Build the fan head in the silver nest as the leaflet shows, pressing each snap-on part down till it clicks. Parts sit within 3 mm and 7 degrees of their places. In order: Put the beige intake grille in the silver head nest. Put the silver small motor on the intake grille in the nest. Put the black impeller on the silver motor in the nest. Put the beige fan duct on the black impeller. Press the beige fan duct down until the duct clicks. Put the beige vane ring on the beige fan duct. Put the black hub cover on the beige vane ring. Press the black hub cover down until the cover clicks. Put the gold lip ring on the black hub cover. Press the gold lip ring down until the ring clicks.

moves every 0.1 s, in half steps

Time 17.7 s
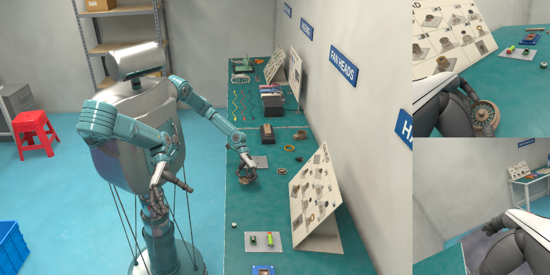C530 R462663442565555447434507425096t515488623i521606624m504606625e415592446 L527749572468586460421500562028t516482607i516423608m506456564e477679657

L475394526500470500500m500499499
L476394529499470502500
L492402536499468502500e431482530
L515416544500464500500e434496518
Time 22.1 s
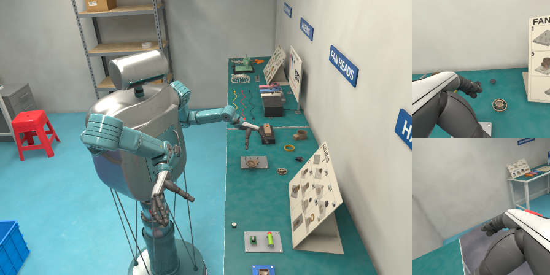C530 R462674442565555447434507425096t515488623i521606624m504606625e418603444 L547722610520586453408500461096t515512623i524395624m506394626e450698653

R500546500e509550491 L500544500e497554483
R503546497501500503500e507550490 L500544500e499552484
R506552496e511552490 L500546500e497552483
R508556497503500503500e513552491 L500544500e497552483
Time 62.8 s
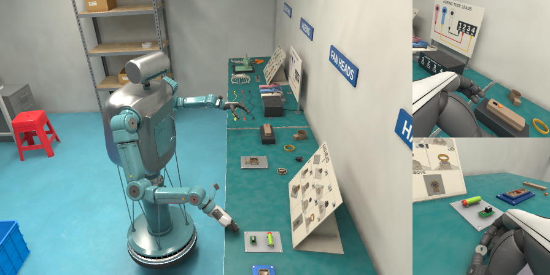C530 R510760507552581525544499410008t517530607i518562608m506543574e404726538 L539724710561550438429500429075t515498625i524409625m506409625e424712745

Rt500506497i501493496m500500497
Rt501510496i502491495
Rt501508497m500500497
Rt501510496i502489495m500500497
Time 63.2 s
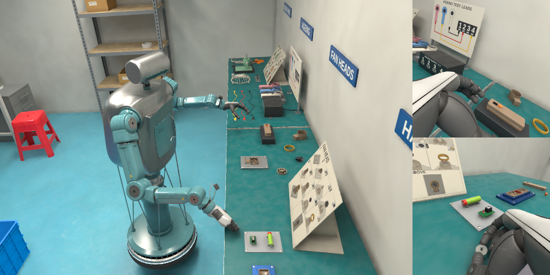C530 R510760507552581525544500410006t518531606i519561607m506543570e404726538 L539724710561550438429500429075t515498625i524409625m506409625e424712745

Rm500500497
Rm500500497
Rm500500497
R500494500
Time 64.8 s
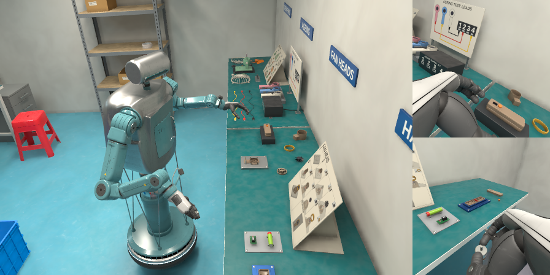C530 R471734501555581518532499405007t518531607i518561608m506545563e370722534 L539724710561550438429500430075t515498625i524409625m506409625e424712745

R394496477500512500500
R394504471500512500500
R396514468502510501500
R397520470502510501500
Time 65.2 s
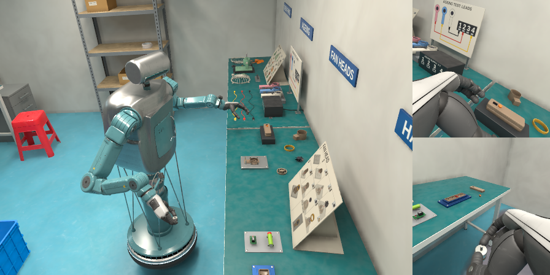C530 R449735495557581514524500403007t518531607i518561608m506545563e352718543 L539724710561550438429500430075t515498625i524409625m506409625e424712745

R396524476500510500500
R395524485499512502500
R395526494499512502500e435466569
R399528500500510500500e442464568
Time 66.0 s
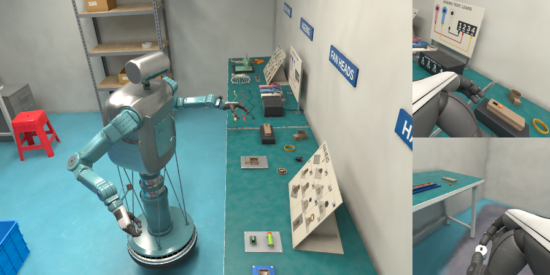C530 R410745492558581506511500401007t518531607i518561608m506545563e330706566 L539724710561550438429500429075t515498625i524409625m506409625e424712745

hold
hold
hold
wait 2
R503500499
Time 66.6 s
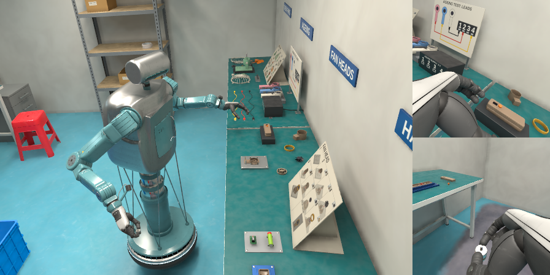C530 R409746491558581506511500401007t518531607i518561608m506545563e329706567 L539724710561550438429500429075t515498625i524409625m506409625e424712745

hold
hold
hold
B502502501
B504507506
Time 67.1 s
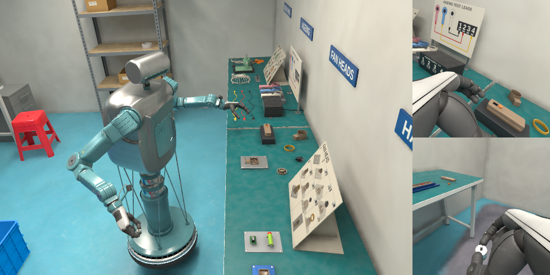C530 R410746492558581506511500401007t518531607i518561608m506545563e330706567 L540724711561550439429500429075t515498625i524409625m506409625e424712745

B508515512
B513523518
B517531523
B520538529
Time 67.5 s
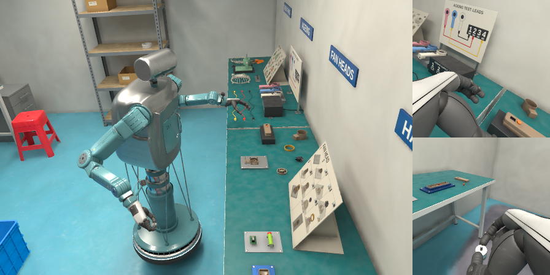C530 R425746499558581509516500401007t518531607i518561608m506545563e341706571 L544724725564550442433500426075t515498625i524409625m506409625e427712754

B523544534
Rt499510495 B525549538
B527553541
B529557544
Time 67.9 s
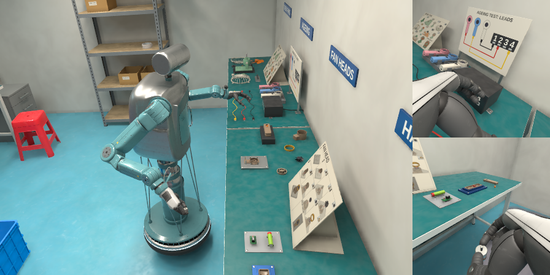C530 R457746521556581516527500404007t517531607i518561608m506545563e366706582 L549724758570550449442500419075t515498625i524409625m506409625e430712774

B530560546
B531561547
B531562547
B531561547
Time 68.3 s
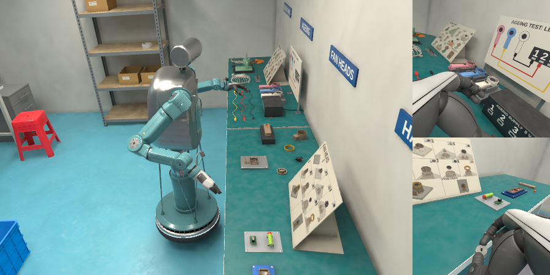C530 R498746557553581524542500409007t517531607i518561608m506545563e395706601 L551724806578550461455500410075t515498625i524409625m506409625e431712799

B530559546
B529556543
B527552540
B524548537
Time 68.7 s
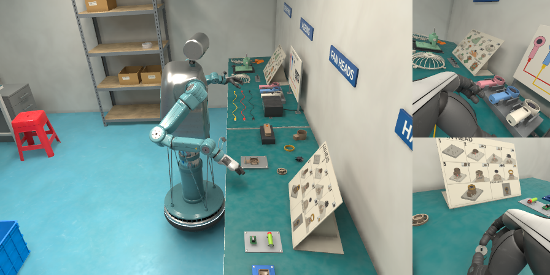C530 R527746591549581531553500415007t517531607i518561608m506545563e420706621 L547724845582550472467500405075t515498625i524409625m506409625e429712823

B522542533
B519536528
B515528522
B511521516
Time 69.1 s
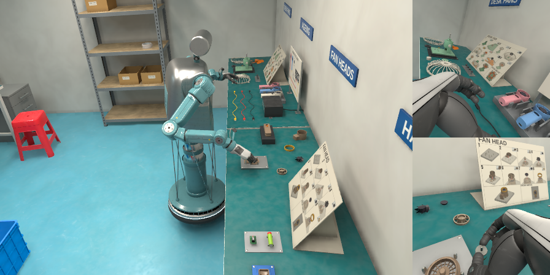C530 R541746612547581534559500420007t517531607i518561608m506545563e434706636 L543724866584550478474500403075t515498625i524409625m506409625e425712838

B507513511
B503506505
hold
hold
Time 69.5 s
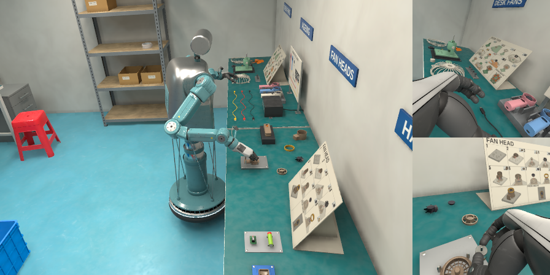C530 R544746617546581535561500421007t517531607i518561608m506545563e437706640 L541724871584550479476500403075t515498625i524409625m506409625e424712842

hold
hold
hold
hold
R503500512
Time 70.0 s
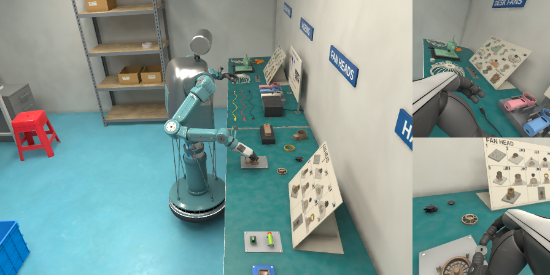C530 R544746617546581535561500421007t517531607i518561608m506545563e437706640 L541724871584550479476500403075t515498625i524409625m506409625e424712841

R508500526
R514502537500502500500
R514504542
R511514534500502500500
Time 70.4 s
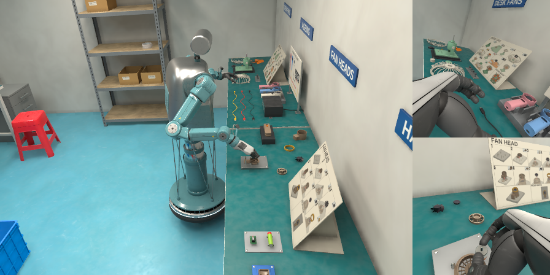C530 R547747624547581535560500420007t517531607i518561608m506545563e438711644 L541724872584550479476500403075t515498625i524409625m506409625e424712841

R506524520
R502528510e503508508
R500524504e499498497
R500518500e498492490
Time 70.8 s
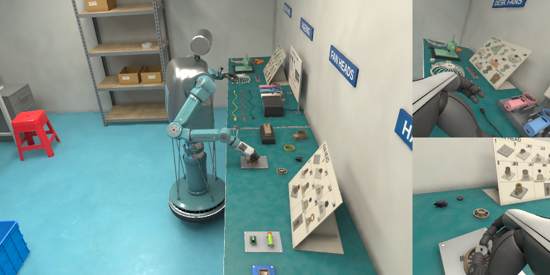C530 R548751627547581535560500420007t517531607i518561608m506545563e439713647 L541724872584550479476500403075t515498625i524409625m506409625e424712842

R500514500e498492490
R501510498
R500510500
R500510500
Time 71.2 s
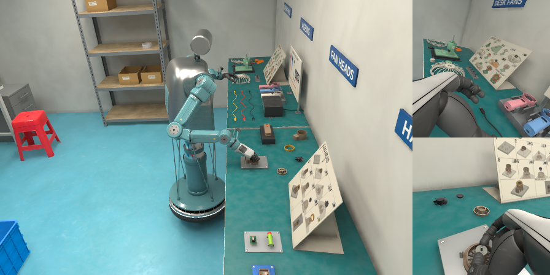C530 R548754627547581535560500420007t517531607i518561608m506545563e439712646 L541724872584550479476500403075t515498625i524409625m506409625e424712842

R500510500
R500506500
hold
hold
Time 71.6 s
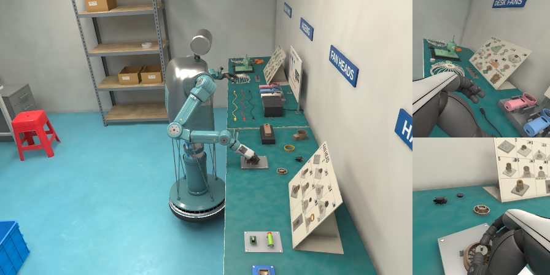C530 R548755627547581535560499420007t517531607i518561608m506545563e439713646 L541724872584550479476500403075t515498625i524409625m506409625e424712842

R498510499
R498516499
R498522499
R498526499
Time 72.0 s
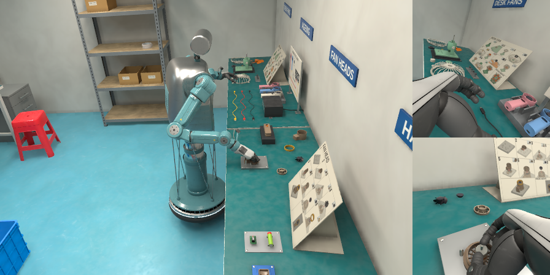C530 R548756627548581535560499420007t518531606i518561608m506545563e439713646 L541724872584550479476500403075t515498625i524409625m506409625e424712841

hold
hold
R498518499
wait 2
R500510500t500509496
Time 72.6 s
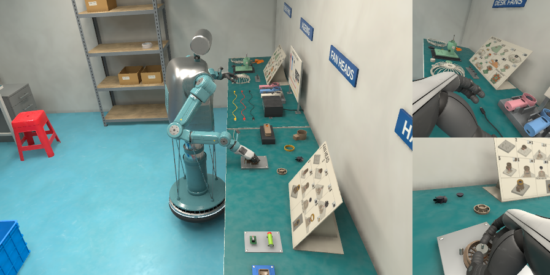C530 R548757627548581534560498420006t518532606i518561607m506545563e439713646 L541724872584550479476500403075t515498625i524409625m506409625e424712841

R502502501t500507497i501492497
R504502502t500502499i500497499
Rt500499500i500501500
R502502501t500498500
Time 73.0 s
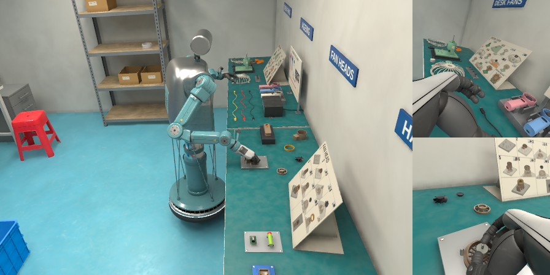C530 R548756627547581535560499420007t519531606i518562607m506545563e440713646 L541724872584550479476500403075t515498625i524409625m506409625e424712842

Rt500497501i500502500
Rt500497501i500502500
Rt500497500
Rt500499499i500502500
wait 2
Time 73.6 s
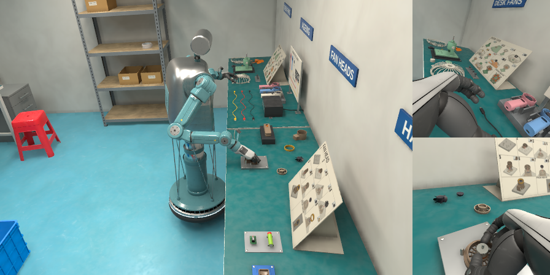C530 R548757627547581535560500420012t519528606i518565607m506545563e440714646 L541724872584550479476500403075t515498625i524409625m506409625e424712842

hold
Rm500500501
Rt499500500m500499506
R499500497i500501500m500498507
Rt499500501i499501500m500499507
R498500499m500500506
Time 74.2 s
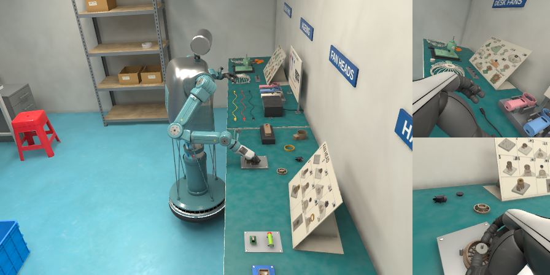C530 R548757627547581535560500420012t518528606i517566607m506543570e440713646 L541724872584550479476500403075t515498625i524409625m506409625e424712842

hold
hold
R500486500
R503472499t500497500i500503500
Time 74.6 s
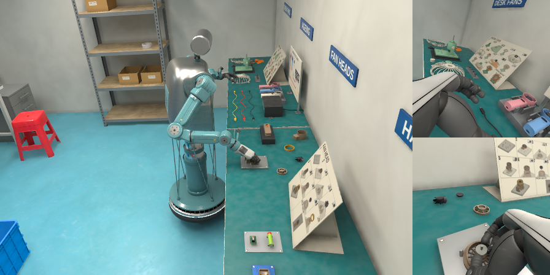C530 R548755627547581535560500420012t518528607i517567607m506543573e439713646 L541724872584550479476500403075t515498625i524409625m506409625e424712842

R515458496t499497500
R535454492
R568462487499500502500m500500501
R594476486
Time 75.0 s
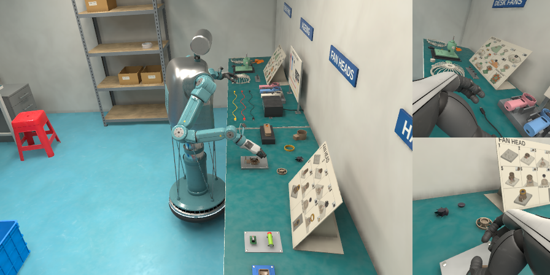C530 R555747625546582535560500420016t517525607i517569607m506543574e446714640 L541724872584550479476500403075t515498625i524409625m506409625e424712842

R609490484497502503500e612528453
R612500481497502503500
R613508479498502504500
R612514481498500504500
